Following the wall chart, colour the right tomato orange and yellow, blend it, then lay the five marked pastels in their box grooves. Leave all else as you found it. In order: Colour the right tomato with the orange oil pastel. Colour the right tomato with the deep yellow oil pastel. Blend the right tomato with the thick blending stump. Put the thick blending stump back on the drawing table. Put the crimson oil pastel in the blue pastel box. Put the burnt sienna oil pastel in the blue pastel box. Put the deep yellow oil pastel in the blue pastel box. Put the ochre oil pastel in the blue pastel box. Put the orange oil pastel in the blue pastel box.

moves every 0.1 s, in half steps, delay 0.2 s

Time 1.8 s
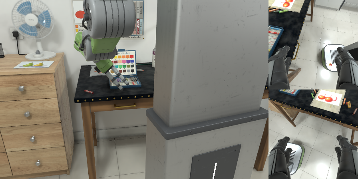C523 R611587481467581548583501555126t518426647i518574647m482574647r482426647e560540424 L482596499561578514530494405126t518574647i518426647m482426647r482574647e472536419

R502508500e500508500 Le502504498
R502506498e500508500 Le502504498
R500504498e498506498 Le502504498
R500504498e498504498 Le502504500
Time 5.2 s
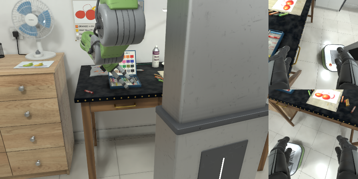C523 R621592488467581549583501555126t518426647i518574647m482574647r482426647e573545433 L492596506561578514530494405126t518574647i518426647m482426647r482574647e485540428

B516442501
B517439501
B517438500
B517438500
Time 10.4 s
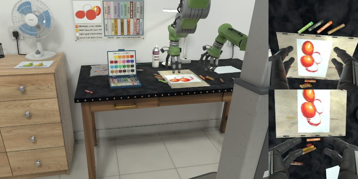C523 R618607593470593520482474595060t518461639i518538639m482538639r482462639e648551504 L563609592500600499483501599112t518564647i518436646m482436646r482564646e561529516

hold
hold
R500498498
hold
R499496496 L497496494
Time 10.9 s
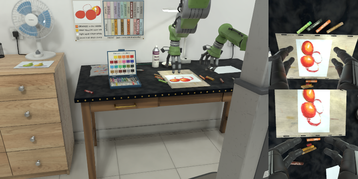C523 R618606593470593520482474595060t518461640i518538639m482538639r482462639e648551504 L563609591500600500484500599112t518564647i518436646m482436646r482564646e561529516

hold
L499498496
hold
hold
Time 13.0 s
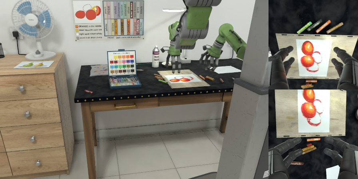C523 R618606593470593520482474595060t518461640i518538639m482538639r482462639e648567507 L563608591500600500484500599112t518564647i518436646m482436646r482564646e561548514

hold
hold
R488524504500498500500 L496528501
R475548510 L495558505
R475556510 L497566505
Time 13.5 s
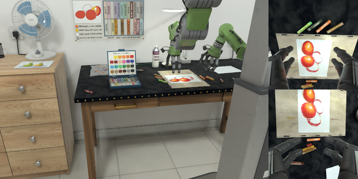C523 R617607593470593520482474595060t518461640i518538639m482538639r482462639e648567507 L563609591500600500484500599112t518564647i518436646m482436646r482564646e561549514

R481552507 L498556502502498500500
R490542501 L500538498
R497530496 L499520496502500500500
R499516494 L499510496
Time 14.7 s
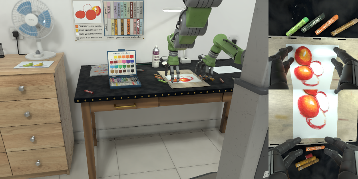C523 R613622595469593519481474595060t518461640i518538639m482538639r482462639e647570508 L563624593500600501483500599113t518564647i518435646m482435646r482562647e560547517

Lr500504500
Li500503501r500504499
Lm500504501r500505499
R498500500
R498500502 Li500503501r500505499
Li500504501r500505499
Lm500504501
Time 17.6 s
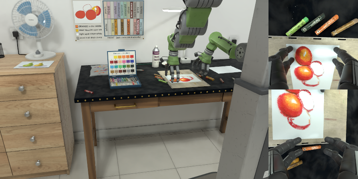C523 R610618608470593520482474595054t518464636i518535635m482535635r482465636e644565520 L563624593500600500483500599112t518564646i518436646m482435646r482566646e560547517

R504482487490548501500i500491498m500491498r500510498 Lm500506502
R505498489490556503500r500505500 Li500504502r500497501
R505502489490556503500t500502500i500495500m500495500r500505500 Lr500496501
R507502489490556503500t500503500i500495500m500495500r500505500
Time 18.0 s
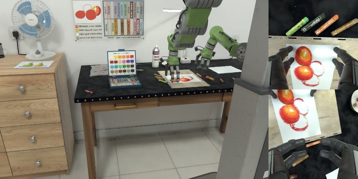C523 R611611605475594523513479597033t518474630i518523630m482523630r482477631e644564516 L563624593500600500483500599112t518564646i518436646m482435646r482566646e560547517

R507504489490558503500t500507500r500504500 Lm500506502
R505502491493558505500t500504499i500498499m500498499r500502499 Li500505501r500495501
R505502489493558507500t500507497i500493496m500493496r500507496
R505502489495556507500t500502500i500500501m500500501r500501500e498506488
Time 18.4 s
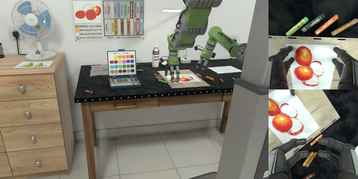C523 R613612603483595526554487583023t518480630i518519630m482519630r482481630e643564513 L563624593500600500483500599112t518564647i518436647m482435647r482566646e560547517

R505504489495556507500t500501500i500496499m500496499r500504499e499506490 Lm500507502r500495502
R505502489495556509500t500499502i500503502m500503502r500497502e499502490
R507502491497558508500e500502488 Lr500494502
R507504491497558508500
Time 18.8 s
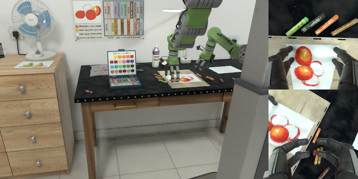C523 R614613601489595528584494554018t518482630i518516629m482516629r482484629e643565511 L563624593500600500483500599112t518564647i518436647m482435647r482565646e560547517

R505504491497552508500 Lt500501500
R503502494499532506500
R500500498500512502500 Lm500507501
Lr500493501
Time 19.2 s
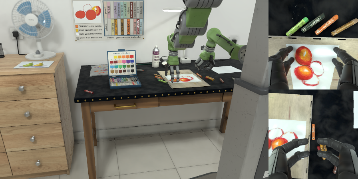C523 R616613600493595530598500521021t518481631i518518630m482518630r482482630e643565508 L563624593500600500483500599112t518564647i518436646m482436647r482565647e560547517

hold
hold
Li500505502
Lm500507502
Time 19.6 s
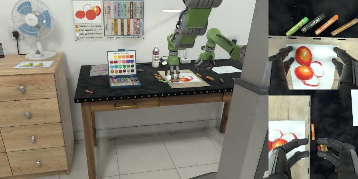C523 R616613600494595530598500520021t518481631i518518630m482518630r482482630e643565508 L563624593500600500483500599112t518564647i518436646m482436646r482565646e560547517

R496510515492498497500 Li500506502
R493524535479498495500 Lr500493502
R489532550471498494500
R489534552469498492500 Li500505501
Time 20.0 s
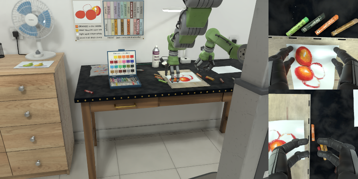C523 R615616603495597523598500521021t518481631i518518630m482518630r482482630e641563516 L563624593500600500483500599112t518564647i518436647m482437647r482564646e560547517

R491536540473498494500
R495540519481498497500
R497536506490500497500 Lr500495501
R500528500496500499500 Lt500499500r500496501
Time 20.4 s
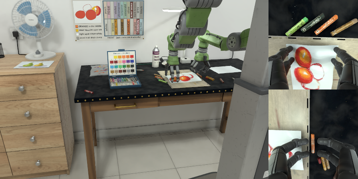C523 R614625611500600502598500522021t518481631i518518630m482518630r482482630e636553536 L562624593500600500483500599113t518565647i518436647m482436647r482562647e560547517

R500516498 Lm500507501
R500506498500500500500
Lr500496501
hold
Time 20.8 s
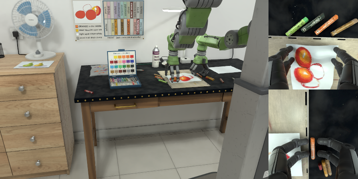C523 R614628611500600500598500522020t518482630i518518630m482518630r482482630e635552538 L563624593500600500483500599112t518564647i518436647m482436647r482563647e560547517

Lr500496501
Rt500502501i500499500m500499500r500500501
Rt500506500i500495500m500495500r500504500
hold
Rt500504500i500495500m500495500r500505500
Rt500502500i500495500m500495500r500504500 Lr500497501
Rt500502501i500495500m500495500r500504501
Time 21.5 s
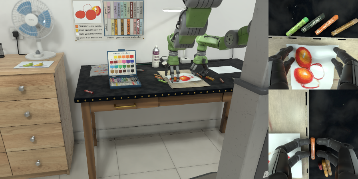C523 R613628611500600500598500522011t518487630i518514630m482514630r482485630e635552538 L563624593500600500483500599111t518564647i518436647m482437647r482563647e560547517

Ri500495500m500495500r500504500 Lm500506501
Rt500499500i500499499m500499499r500500501 Lm500505502
Rt500501499i500495498m500496498r500504498
Rt500503498i500493497m500494497r500506497
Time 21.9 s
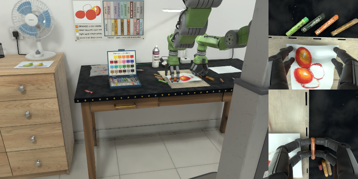C523 R614628611500600500598500522007t518488631i518511631m482510631r482488631e635551538 L563624593500600500483500599111t518564647i518436647m482437646r482564647e560547517

hold
Ri500494497 Li500504501m500505501
Lt500501500
hold
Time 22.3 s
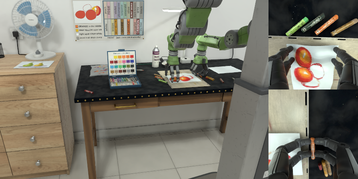C523 R614628611500600500598500522006t518488630i518510631m482510630r482488630e635552538 L563624593500600500483500599112t518564647i518436647m482436647r482564647e560547517

Lr500498501
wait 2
R498482498508498503500 L499512494
R494452497521494505500 L499506496
R483444492527482508500t500504498i500494497m500494497r500507497 L499498496
R468460488523466509500i500493496m500493496r500508496 L499492496i500503501m500504501
R458478488519456507500t500505498i500492496m500492496 L499492496i500501500
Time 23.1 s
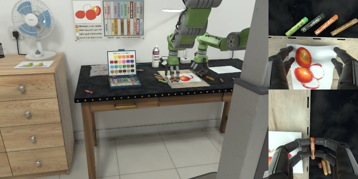C523 R613622611497599510597500525006t518488630i518510631m482510631r482488631e637556529 L562624593500600500483500599111t518564647i518438647m482437647r482563647e560548517

R454488488515454506500t500506497i500491495m500491495r500509495 L499494496i500497499m500498499r500501499
R456492488513454508500 L499500496m500496499r500502499
R456494488514452510500t500506496i500490494m500490494r500511494 L500502498
R458496490512452510500t500507496i500489494m500489494r500512494 L500504498i500498500
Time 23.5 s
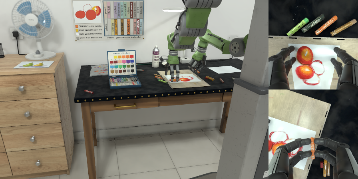C523 R603618609487597521584500555005t518488631i518510631m482510631r482488631e638560523 L562623593500600500483500599110t518564647i518439647m482440647r482562647e560548516

R458496490510454513500i500488493m500488493r500512493 L500504498
R456494490508454513500t500508495i500487492m500487492r500513492 L499506496
R456496490508454513500 L499506496
R456494492508454515500t500509494i500486491m500486491r500515491 L499510496
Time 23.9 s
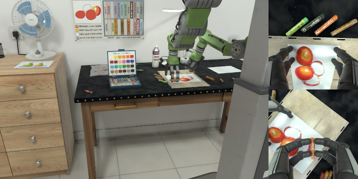C523 R594617607471593521559500581005t518488631i518510631m482510631r482488631e638561521 L562624593500600500483500599113t518564647i518436647m482436647r482563647e560547517

R458496492506454515500 L499512496r500501500
R471496494503466510500t500510493i500484490m500484490r500516490 Li500501500
R488500498501486504500 Lr500502500
Li500502500
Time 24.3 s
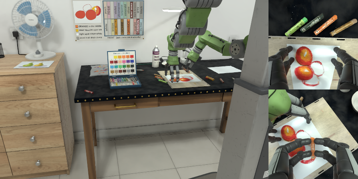C523 R584616606456589514529500596005t518488630i518510631m482510630r482488631e637561525 L562624593500600500483500599114t518564647i518435646m482435646r482563647e560546517

Lr500503500
L501512492i500503501
R502512500 Lr500504500
R505532503500502500500 Lt500499500i500503501m500502501
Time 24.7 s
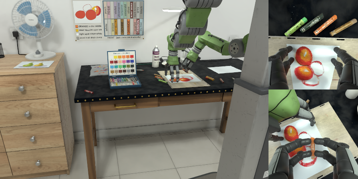C523 R583616605455588512526500597005t518488630i518510631m482510630r482488631e637560525 L562624593500600501483499599114t518565647i518435646m482435646r482563647e560547517

R503536504500504500500
R502528502 Lr500504499
R502516498 Li500503501
R500506498
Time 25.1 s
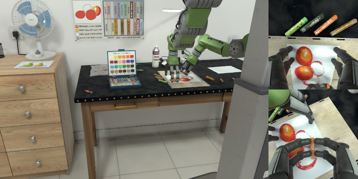C523 R584623606455588513528500596005t518488630i518510631m482510630r482488631e637561525 L562624593500600501483500599113t518564647i518435646m482436646r482563647e560547517

hold
Li500503501r500504499
hold
R503502492 Li500504501
R508502483 Lr500505499
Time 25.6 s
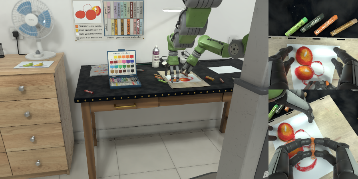C523 R584623606455588513528500596005t518488630i518510631m482510630r482488631e637562525 L562624593500600500483500599112t518564647i518436647m482436647r482563647e560547517

R509502475
R506502469e508520473
R498502468
R488502469
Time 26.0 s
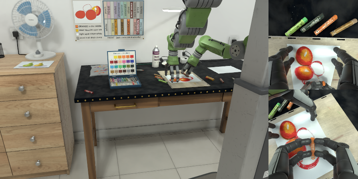C523 R585623602455588513528500596005t518488630i518510631m482510630r482488630e639564520 L562624593500600500483500599112t518564647i518436647m482436647r482564647e560547517

R492502469 Lr500499500
R506502469 Lr500497501
R509498477 Lt500501500
R505494489
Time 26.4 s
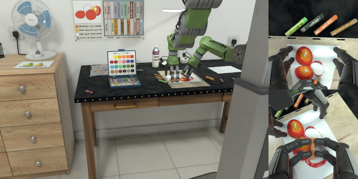C523 R584623596455588513528499596005t518488630i518510631m482510630r482488630e640567514 L562624593500600500483500599112t518564646i518436647m482436647r482567646e560547518

R498494516 Lr500498500
R494496543 Lr500497500
R492498558
R494498557 Li500504500
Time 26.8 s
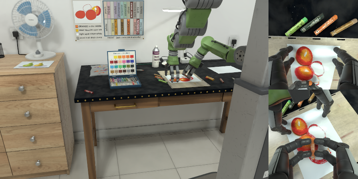C523 R585623596455588513528500596005t518488630i518510631m482510630r482488630e639566517 L562624593500600500483500599112t518564646i518436647m482436647r482566646e560547518

R495500539 Lr500497501
R498504514 Li500505501
R505506493 Lt501501500i500504501m500502501
R511502478
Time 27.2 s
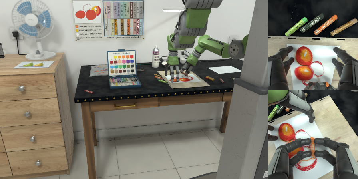C523 R584623607455589512527500596005t518488630i518510631m482510630r482488630e637562526 L562624593500600500483500599111t518563647i518437646m482435646r482564646e560547517

R512502470
R507502467
R497502466 Li500503501m500503500
R487502467 Lr500497501
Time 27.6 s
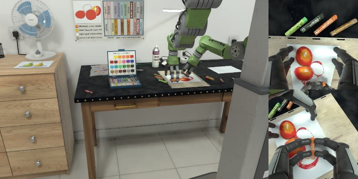C523 R586623602455588513528500596005t518488630i518510631m482510630r482488630e639565520 L562624593500600500483500599111t519564647i518437646m482436647r482565646e560547518

R492502469
R504502469
R507498477 Lt499500500m500502501
R505494489 Li500502501
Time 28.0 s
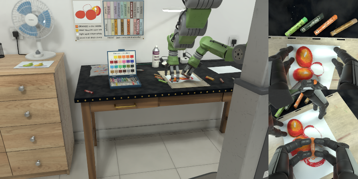C523 R585623596455588513528499596005t518488630i518510631m482510630r482488630e640567514 L562624593500600500483500599111t519564647i518437646m482436646r482564646e560547517

R498494516
R494496541
R494498555 Li500502501r500496501
R494498557
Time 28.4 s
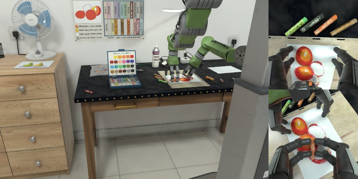C523 R585622597455588513528500596005t518488630i518510631m482510630r482488630e639565517 L562624593500600500483500599111t518564647i518437647m482436646r482564646e560547518

R496502541
R498506516
R505506491 Lm500503501
R511502476
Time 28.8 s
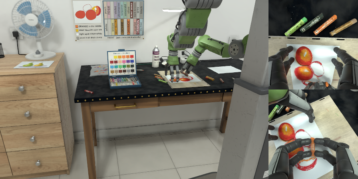C523 R584623607455588513528500596005t518488630i518510631m482510630r482488630e637561526 L562624594500600500483500599112t518564647i518436647m482435646r482564646e560547517

R512502470
R507502467 Li500502501
R499502466
R491502467 Lm500503501
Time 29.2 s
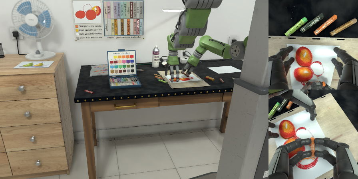C523 R586623603455588513528500596005t518488630i518510631m482510630r482488630e639564520 L562624593500600500483500599112t518564647i518436647m482436647r482564646e560547518

R493502467
R501502467 Lr500497501
R505498475
R502494488
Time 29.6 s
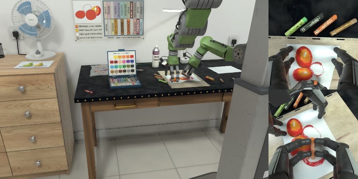C523 R585623596455588513528499596005t518488630i518510631m482510630r482488630e640566514 L562624593500600500483500599112t518564647i518436647m482436647r482563647e560547518

R498494514 Li500501501
R496496543
R494498557
R492498558 Lr500498501
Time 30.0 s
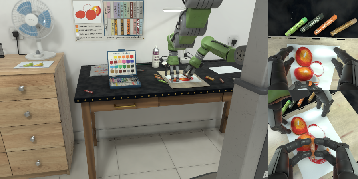C523 R585623597455588513528500596005t518488630i518510631m482510630r482488630e639565517 L562624593500600500483500599112t518564647i518437647m482436647r482564647e560547518

R495500539m500485491r500516491
R498504514 Li500501500
R505506493
R511502478 Lm500503500
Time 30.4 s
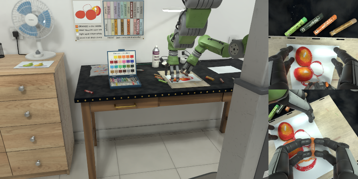C523 R584623607455588512528500596005t518488630i518510631m482510630r482488631e637561526 L562624594500600500483500599112t518564647i518436647m482436647r482563647e560547517

R512502470
R507502467
R501502465
R493502467e503518475 Le500502498
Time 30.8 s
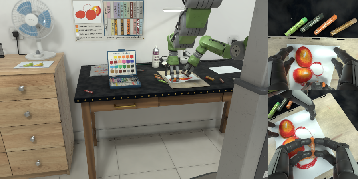C523 R586623603455588513528500596005t518488630i518510631m482510630r482488631e639564520 L562624593500600500483500599112t518564647i518436647m482436646r482564647e560547517

R494502469
R500502468
R503500475m500484490
R501496490 Lm500502501r500499500
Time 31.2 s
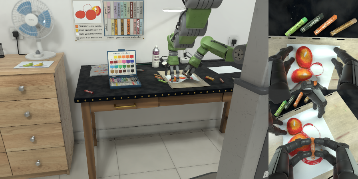C523 R586623596455588513528500596005t518488630i518510631m482510630r482488631e640567514 L562624593500600500483500599112t518564647i518436647m482437646r482564647e560547517

R498494516
R494496543
R492498558
R494498557 Lm500501501
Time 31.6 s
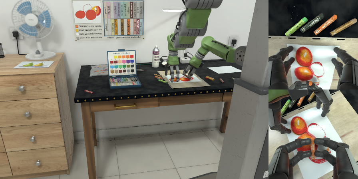C523 R586623597455588513528500596005t518488630i518510631m482510630r482488631e639566518 L562624593500600500483500599112t518564647i518437647m482437647r482564647e560547518

R495500539
R498504514
R500506500
Li500501500
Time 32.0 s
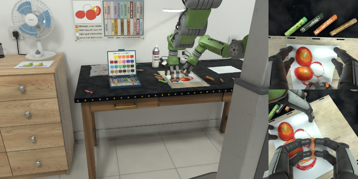C523 R584623607455588512527500596005t518488630i518510631m482510630r482488631e637562526 L562624594500600500483500599112t518564647i518436647m482436647r482564647e560547518

Lm500502500
hold
hold
R507502489
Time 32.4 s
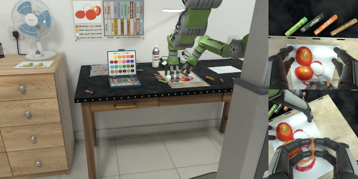C523 R584623607455588513528500596005t518488630i518510631m482510630r482488631e637562526 L562624593500600500483500599112t518564647i518436647m482436647r482564646e560547518

R513502478 Lt501499500
R512502470 Li500500501
R509502466
R501502465
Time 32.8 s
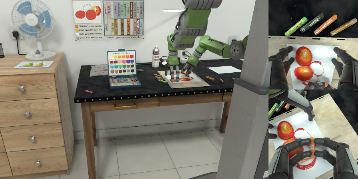C523 R586623604455588513528500596005t518488630i518510631m482510630r482488631e639564522 L562624593500600500483500599112t518564647i518436646m482436646r482564646e560547517

R494502469
R494502469
R497502466 Lt499500500r500499501
R500500474
